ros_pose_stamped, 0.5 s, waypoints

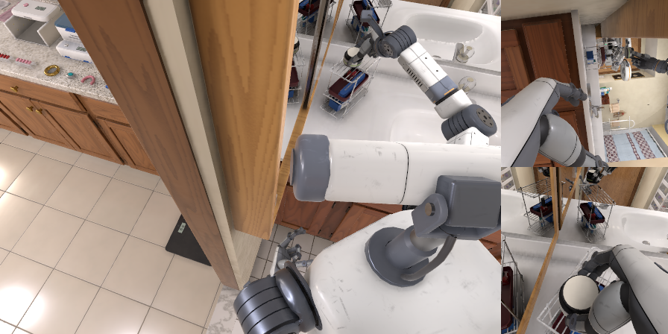R 604 -423 255, 43 25 -87, 54 -84 2, 51, tips 15 12 125, 24 78 125, 6 79 125, -10 42 56, -22 42 51. L 197 -29 -2, -14 -86 49, -93 28 24, 90, tips 15 6 125, 24 -100 126, 7 -99 126, -10 -41 66, -22 -39 60. Camera 30 216 913, 46 -21 -86, -44 -90 -2
right_pose: {position: {x: 0.6038, y: -0.4232, z: 0.2550}, orientation: {x: -0.927, y: -0.275, z: -0.249, w: 0.062}}
right_gripper: {position: 0.0512}
right_thumb: {thumb_x: 0.0150, thumb_y: 0.0123, thumb_z: 0.1245}
right_index: {index_x: 0.0239, index_y: 0.0782, index_z: 0.1254}
right_middle: {middle_x: 0.0060, middle_y: 0.0789, middle_z: 0.1250}
right_ring: {ring_x: -0.0099, ring_y: 0.0425, ring_z: 0.0559}
right_little: {little_x: -0.0219, little_y: 0.0417, little_z: 0.0509}
left_pose: {position: {x: 0.1973, y: -0.0291, z: -0.0025}, orientation: {x: 0.379, y: -0.337, z: 0.465, w: 0.726}}
left_gripper: {position: 0.0904}
left_thumb: {thumb_x: 0.0146, thumb_y: 0.0058, thumb_z: 0.1247}
left_index: {index_x: 0.0241, index_y: -0.0997, index_z: 0.1257}
left_middle: {middle_x: 0.0065, middle_y: -0.0994, middle_z: 0.1256}
left_ring: {ring_x: -0.0097, ring_y: -0.0405, ring_z: 0.0656}
left_little: {little_x: -0.0217, little_y: -0.0387, little_z: 0.0596}

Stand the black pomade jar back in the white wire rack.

right_pose: {position: {x: 0.6080, y: -0.4270, z: 0.2198}, orientation: {x: -0.931, y: -0.263, z: -0.248, w: 0.054}}
right_gripper: {position: 0.0363}
right_thumb: {thumb_x: 0.0191, thumb_y: 0.0597, thumb_z: 0.1084}
right_index: {index_x: 0.0214, index_y: 0.0521, index_z: 0.1193}
right_middle: {middle_x: 0.0054, middle_y: 0.0549, middle_z: 0.1170}
right_ring: {ring_x: -0.0100, ring_y: 0.0423, ring_z: 0.0559}
right_little: {little_x: -0.0214, little_y: 0.0413, little_z: 0.0513}
left_pose: {position: {x: 0.1970, y: -0.0289, z: -0.0025}, orientation: {x: 0.379, y: -0.337, z: 0.465, w: 0.726}}
left_gripper: {position: 0.0905}
left_thumb: {thumb_x: 0.0147, thumb_y: 0.0058, thumb_z: 0.1247}
left_index: {index_x: 0.0241, index_y: -0.0998, index_z: 0.1257}
left_middle: {middle_x: 0.0061, middle_y: -0.1005, middle_z: 0.1254}
left_ring: {ring_x: -0.0097, ring_y: -0.0405, ring_z: 0.0651}
left_little: {little_x: -0.0215, little_y: -0.0387, little_z: 0.0596}
